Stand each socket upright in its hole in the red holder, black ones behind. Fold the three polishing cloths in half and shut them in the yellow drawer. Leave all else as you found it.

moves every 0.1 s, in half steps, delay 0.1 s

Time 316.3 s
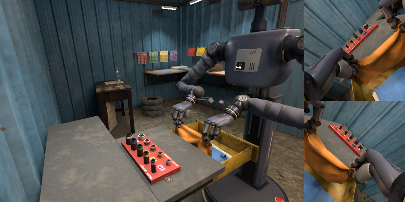C517 R529593442466592481430462439000t516530623i523544624m505542623r490542556l478541551e555565547 L555593403467593481588537529000t517460623i525447625m505447624r490457556l478458551e653563365

R503520501 L503516501
R503524501 L503520501
R503524501 L504520501
R503524503498498501500 L505518503e506500500
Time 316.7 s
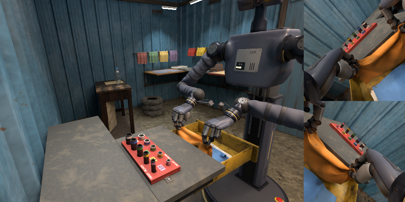C517 R530597442466592481430462439000t516530623i523544624m505542623r490542556l478541551e556566548 L555596403467593481588537529000t517460623i525447625m505447624r490457556l478458551e654564366

R506522504 L508518504e506500500
R508520506500500500500 L510516505e509502501
R511518507 L513516506e511506502
R516516509 L515512506
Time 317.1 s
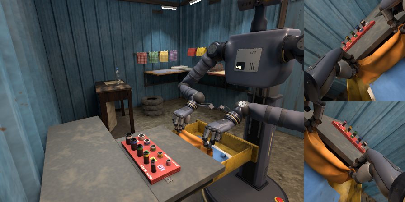C517 R531601443466592480431461439000t516530623i523544624m505542623r490542556l478541551e558567549 L557600404467593481588537529000t517460623i525447625m505447624r490457556l478458551e656565366

R518512511e506500511 L518510509
R521506512e506498511 L521504512
R522502514e508500512 L523502513
R524502515e511502513 L523500513501500502500
